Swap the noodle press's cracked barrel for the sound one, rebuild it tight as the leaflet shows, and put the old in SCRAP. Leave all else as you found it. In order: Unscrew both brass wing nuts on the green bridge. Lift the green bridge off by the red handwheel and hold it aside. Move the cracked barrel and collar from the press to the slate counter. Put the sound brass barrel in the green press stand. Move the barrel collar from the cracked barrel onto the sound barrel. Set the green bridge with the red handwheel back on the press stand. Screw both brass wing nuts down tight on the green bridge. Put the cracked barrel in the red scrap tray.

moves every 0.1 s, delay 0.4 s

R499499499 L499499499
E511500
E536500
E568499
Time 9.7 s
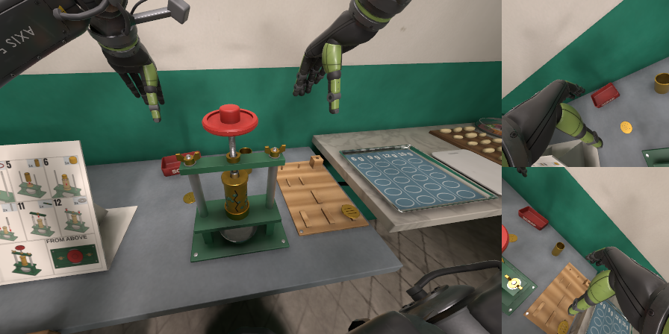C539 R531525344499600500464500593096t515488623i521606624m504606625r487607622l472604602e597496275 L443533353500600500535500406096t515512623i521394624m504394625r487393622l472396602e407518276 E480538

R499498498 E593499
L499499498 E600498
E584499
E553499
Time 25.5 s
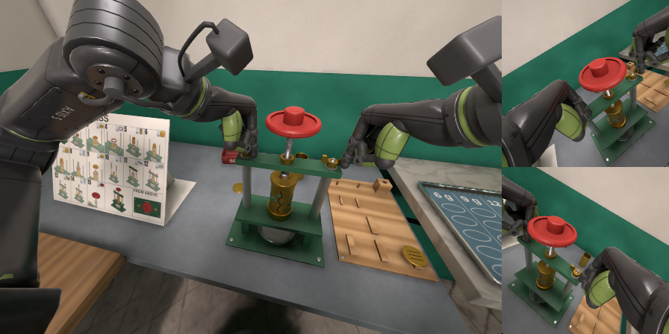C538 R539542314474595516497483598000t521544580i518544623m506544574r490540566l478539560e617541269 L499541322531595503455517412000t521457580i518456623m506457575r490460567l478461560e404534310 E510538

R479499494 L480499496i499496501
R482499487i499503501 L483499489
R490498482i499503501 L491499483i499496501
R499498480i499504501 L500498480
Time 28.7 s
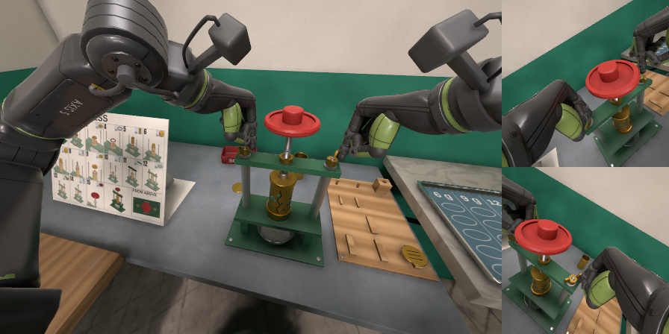C538 R537541318474595516497483598000t521543581i518543623m506544574r490540566l478539560e613540274 L496540326531595503455517412000t521456580i518455623m506457575r490460567l478461560e401535308 E510538

R498498480i499504501 L500498480i500502499
R507498482i499504501 L508498481
R515499487 L516498486i500503499
R520499493 L520499491i500502499
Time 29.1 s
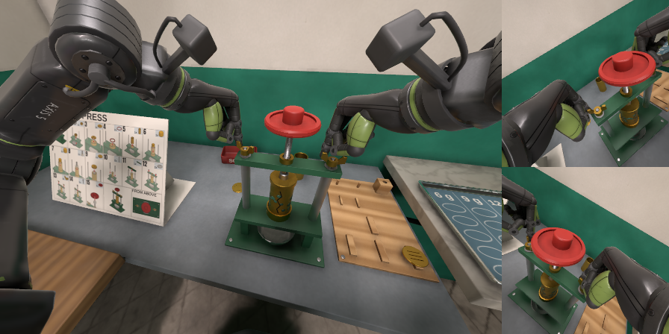C538 R530541315474595516497483598000t521544581i517547624m506544574r490540566l478539560e610537277 L489540324531595503456517412000t521456580i517449625m506457575r490460567l478461560e396536304 E510538

R522499501 L521499499i500499500e516492509
R520499509 L519499507i500498501e513494507
R513500515i499504501 L512499514i500498501
R505500518 L503499518
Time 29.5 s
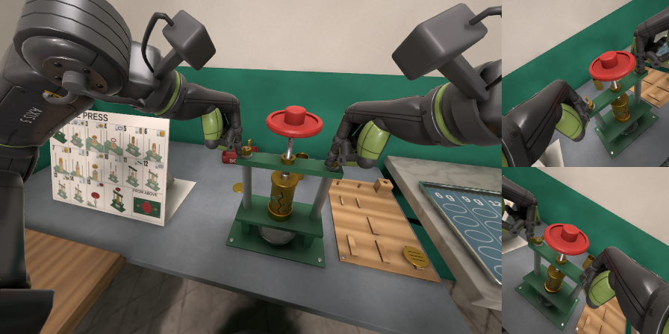C538 R534541309474595516497483598000t521544580i517549625m506544574r490540566l478539560e615538272 L494540318531595503456517412000t521456580i518454624m506457575r490460567l478461560e401533307 E510538

R495499517 L493500518i499496501
R487499514 L486500516
R480499507 L481500509
R478499500i499506502 L478500502i499496501
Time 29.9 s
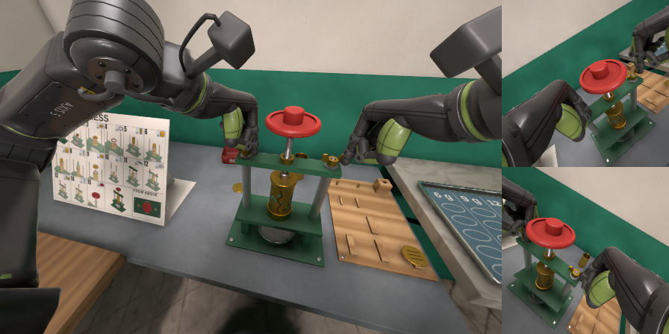C538 R539541315474595516497483598000t521544580i518546624m506544574r490540566l478539560e616541271 L499540323531595503455517412000t521457581i518456623m506457575r490460567l478461560e404532310 E510538

R480499492 L480499494i499495502
R484499485i499505501 L485499487i499496501
R493499481i500501500 L494498481i499495501
R503499481 L503498480i499498501
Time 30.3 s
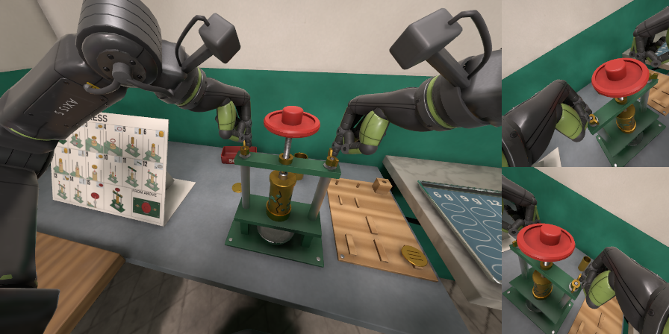C538 R534541318474595516497483598000t521544580i517547624m506544574r490540566l478539560e611539276 L494540327531595503455517412000t521457581i518454624m506457575r490460567l478461560e398536306 E510538

R512499485i500499500 L513499483i499498501
R518500491i500499500 L519500489i500501500
R520500499e515506483 L520499497
R519499505 L518499504
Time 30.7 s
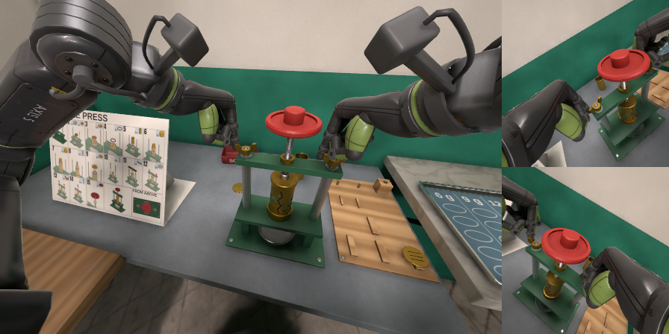C538 R530541312474595516497482598000t521544580i517549625m506544574r490540566l478538560e611537277 L490540321531595503456517412000t521456580i517451625m506457575r490460567l478461560e396535304 E510538

R514499511 L512500510
R508499515 L506500515
R498499516 L497499516
R492499514 L491499515
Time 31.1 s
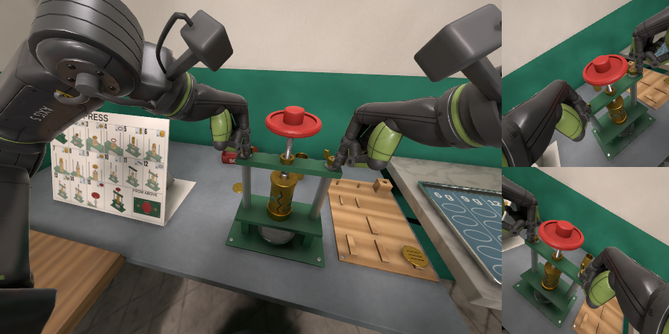C538 R536541310474595516497483598000t521544580i517548624m506544574r490540566l478539560e616539270 L497540319531595503455517412000t521456580i517452625m506457575r490460567l478461560e403532309 E510538

R492499508 L492499509
hold
hold
hold
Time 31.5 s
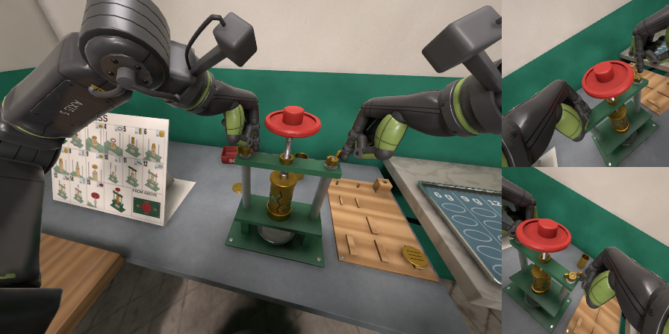C538 R538541316473595516497483598000t521544580i517547624m506544574r490540566l478539560e615541272 L498540325531595503455517412000t521456580i517452625m506457575r490460567l478461560e403534309 E510538

hold
hold
hold
hold
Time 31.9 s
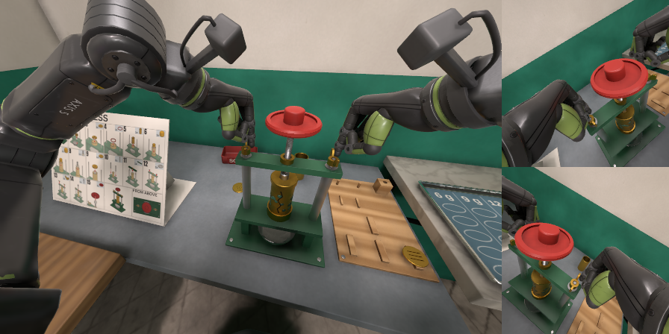C538 R537541318474595516497483598000t521544580i517547624m506544574r490540566l478539560e614541273 L497540326531595503455517412000t521456580i517452625m506457575r490460567l478461560e403534309 E510538

R491499500 L491499500
R483499500 L483499501
R480499496 L480499497
R483499490 L484499491
R490499484 L492499485
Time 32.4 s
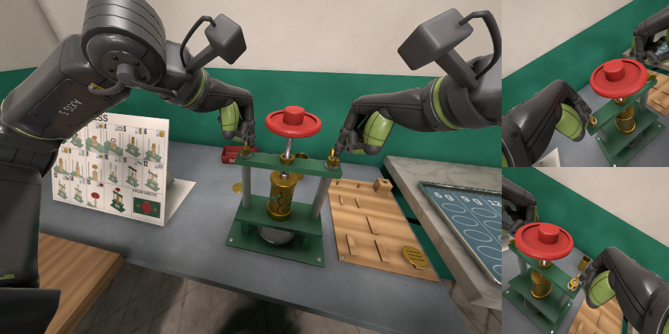C538 R535541318473595516497483598000t521544580i517547624m506544574r490540566l478539560e613540274 L494540327531595503455517412000t521456580i517452625m506457575r490460567l478461560e401535308 E510538

R499499482 L500498481
R508499483 L508498482
R514499487 L515499485e510488504
R519499494 L519500492e514489507
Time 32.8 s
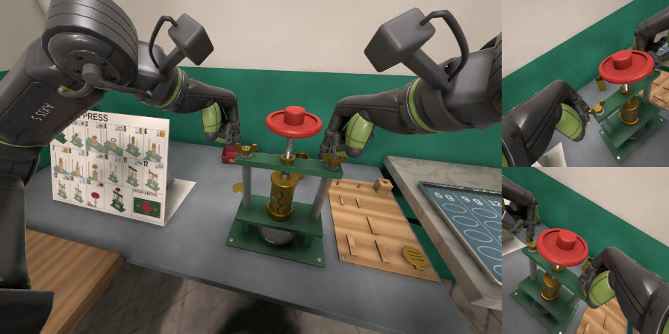C538 R529541315474595516497483598000t521544580i517547624m506544574r490540566l478539560e610537277 L489540324531595503455517412000t521456580i517452625m506457575r490460567l478461560e396536305 E510538

R520499500 L520499499
R517500508 L516499507
R511500513 L510499512
R502499515 L501499516
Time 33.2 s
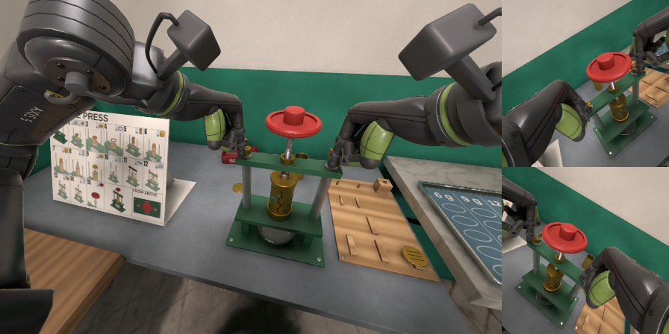C538 R534541310474595516497482598000t521544580i517547624m506544574r490540566l478539560e614538273 L494540318531595503455517412000t521456580i517452625m506457575r490460567l478461560e400532306 E510538

R496498514 L495499515
R497495507 L497496507
R502491499 L502492499
R504484494 L502485496
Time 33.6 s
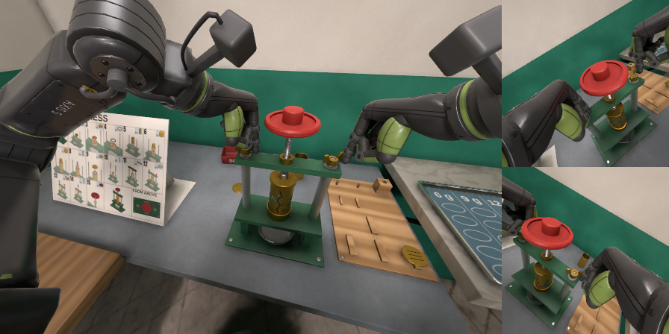C538 R539541315474595516497483598000t521544580i517547624m506544574r490540566l478539560e616541271 L498540323531595503455517412000t521456580i517452625m506457575r490460567l478461560e404532309 E510538

R503481492 L498480496
R500486489 L485485496
R498494486 L475493495
R498498490 L475498496
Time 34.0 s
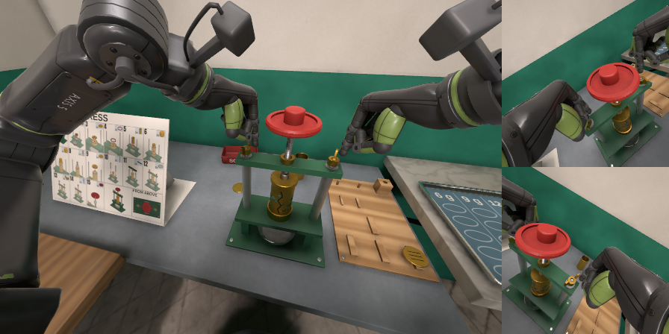C538 R539537316474595516497483598000t521544580i517547624m506544574r490540566l478539560e615540271 L499537324531595503455517412000t521456580i517452625m506457575r490460567l478461560e405531309 E510538

R499499496 L482499496
L491499498
hold
L500499499
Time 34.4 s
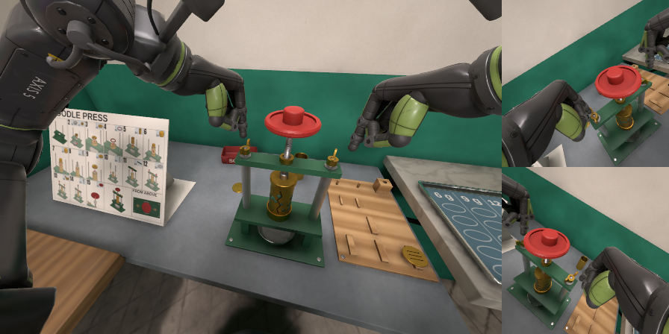C538 R539533312474595516497483598000t521544580i517547624m506544574r490540566l478538560e615537271 L491533323531595503455517412000t521456580i517452625m506457575r490460567l478461560e399531306 E510538

L500499499
hold
hold
hold
Lt499499502i500497501
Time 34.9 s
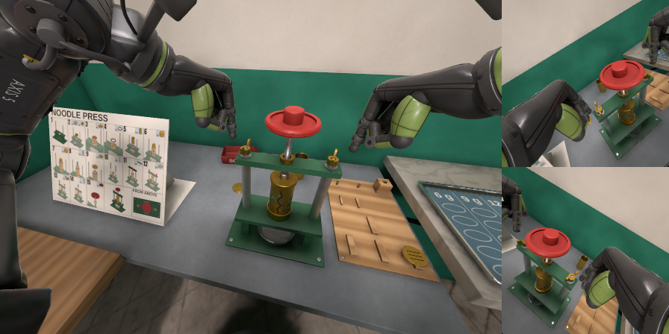C538 R539534311474595516497483598000t521544580i517547624m506544574r490540566l478539560e615537271 L488533322531595503455517412000t521456580i517452625m506457575r490460567l478461560e397532304 E510538

Lt499500515i499483504m500499511
Lt497516536i500468504m499490531
Lt495545540i504455500m499462546
Lt495551526i506463497m501441537l501500500
Lt497538508i506475497m501456519
Lt499519499i504483496m501475502
Lm501489499
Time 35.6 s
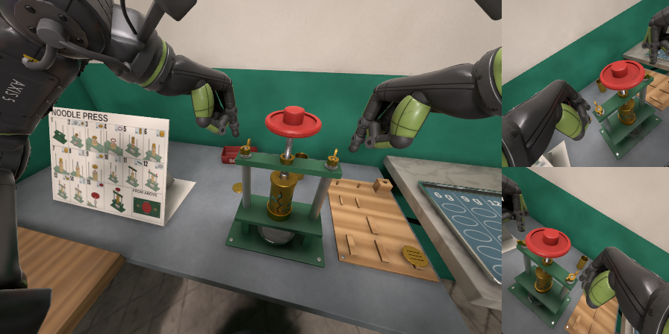C538 R539534311474595516497483598000t521544580i517547624m506544574r490540566l478539560e615537271 L488533322531595503455517412006t519463607i517430629m505453597r490460567l478461560e397532304 E510538

Lt500503499
hold
Ri500502501
Rt500500511i499512503m500500506
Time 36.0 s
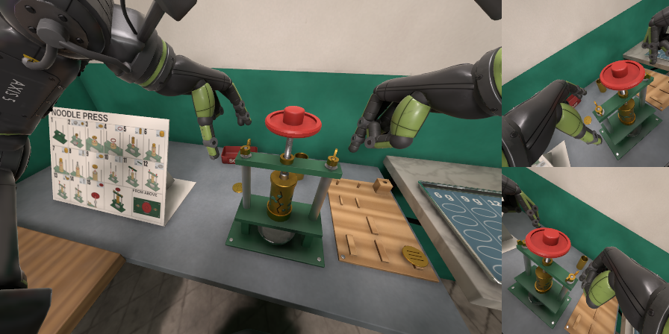C538 R539534311474595516497483598000t521544580i517547624m506544574r490540566l478539560e615537271 L488533322531595503455517412096t515510624i523397625m506400626r490460567l479461560e397532304 E510538

Rt498488533i500531505m499504526
Rt495462542i501547501m499529544
Rt495446529i505540498m500553541l501500500
Rt497459511i506528495m500555523
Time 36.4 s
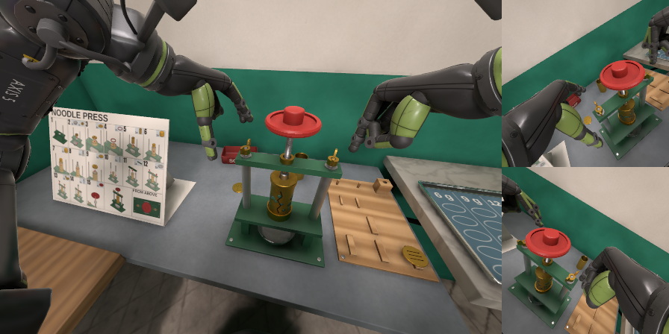C538 R539534311474595516497483598000t521544583i517551625m506543576r490540566l478539560e615537271 L488533322531595503455517412096t515512623i524394624m507394625r490460567l479461560e397532304 E510538

Rt499478499i505513496m502533505
Rt499492499i503508498m501516500
hold
Rt500498500
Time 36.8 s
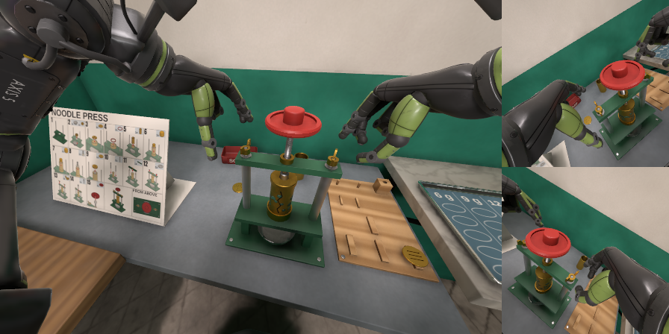C538 R539534311474595516497483598072t516502625i520596627m505581624r490540566l478539560e615537271 L488533322531595503455517412096t515512623i524394624m507394625r490460567l479461560e397532304 E510538

hold
hold
R508496497497500496500t500509501i500488501m500490500 L500491499t500486501i500509501m500510500
R517492495494500491500t500514501i500485501m500488500e502484491 L501482500t500483501i500512501m500512500
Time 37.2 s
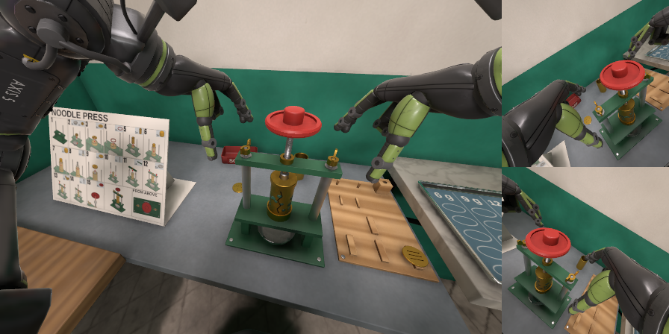C538 R539534311474595516497483598096t515488623i524606624m506606625r490540566l479538560e615537271 L488533322531595503455517412096t515512623i524394624m507394625r490460567l479461560e397532304 E510538

R524490494493500487500t500514501i500487500m500488500e504475483 L502471500t500485501i500513500m500512500
R527489493492500486500i500496500m500489500e503474481 L505464499500501501500t500487500i500511500m500512500
R524490493492500488500i500496500m500495500e501478484 L514463498500502504500t500487500i500512500m500512500
R519493495494500490500t500502498m500496500e500483488 L524469496500504507500t500494500i500513500m500512500
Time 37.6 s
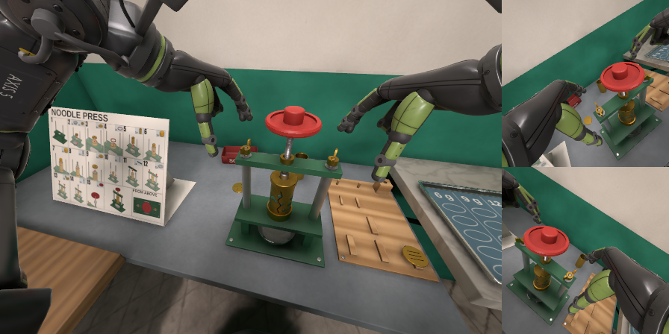C538 R545532310482598510496489599083t515497624i524593625m506596625r490540566l479538560e615534269 L489528323531595503455517412079t515498624i524405625m507404625r490460567l479461560e398530305 E510538

R511496497497500494500t500508500i500491500m500493499r500500499l500501499e500490493 L532481495501506510500t500496500i500506500m500506500
R504498499t500502500i500499500m500498500r499500500l500501500 L537493494501507513500t500497500i500505500m500505500
L538499493500507513500m500504500
Rr500500501 L536501493500507512500t500496500i500503500r500500499
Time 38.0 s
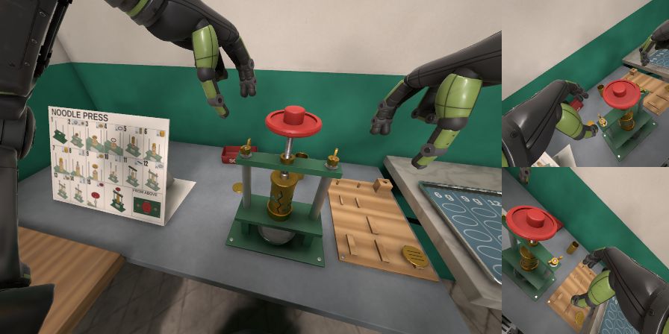C538 R554529308498600501495499600070t515504624i523588625m506589625r490540566l479538560e616524262 L494515322525597501451514414054t515486624i524418625m507417625r490460567l479461560e410519307 E510538

L527501495500505510500t501482497i499510499m500509498r500500497l501499498
L518500496501504507500t500494499i500504499m500504499r500500499l500499499
L508499497t500504500i500498500m500499500r500500501
Ll500500501
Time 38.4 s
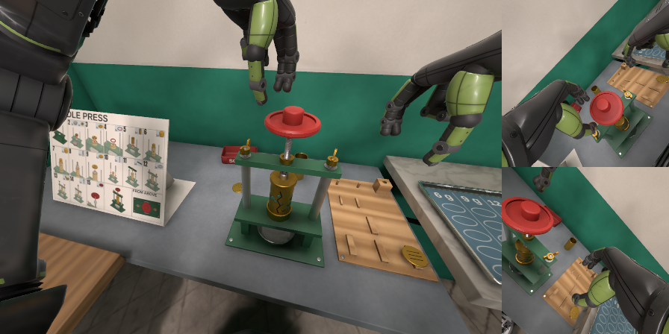C538 R555529308500600500495500600066t515506624i524587625m506587625r490540566l478539560e616524262 L511514319504600500440502420044t515482624i524423625m507423625r490460566l479461560e429510309 E510538

Lr500500501
hold
hold
L500499499
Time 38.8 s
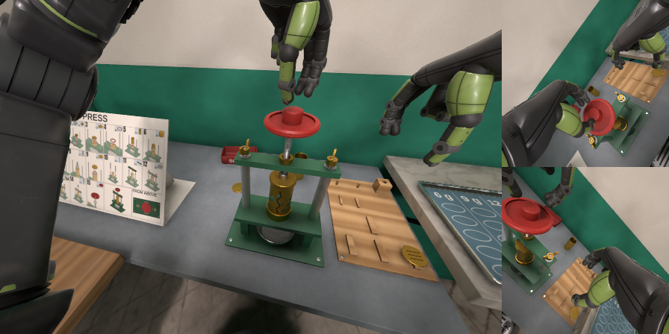C538 R555529308500600500495500600066t515506624i524587625m506587625r490540566l478539560e616524262 L514514318500600500438500422041t515480624i523424625m507425625r490460566l478461559e435507308 E510538

hold
hold
hold
hold
hold
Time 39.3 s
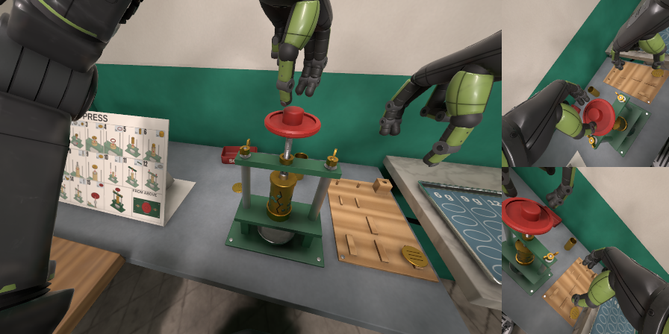C538 R555529308500600500495500600066t515506624i524587625m506587625r490540566l478539560e616524262 L515514318500600500438500422044t515483624i523423625m507424625r490460566l479461559e435507308 E510538

R498499499 L498499500
hold
L498499499
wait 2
L498505498
L497511497
L496514497
L497514497
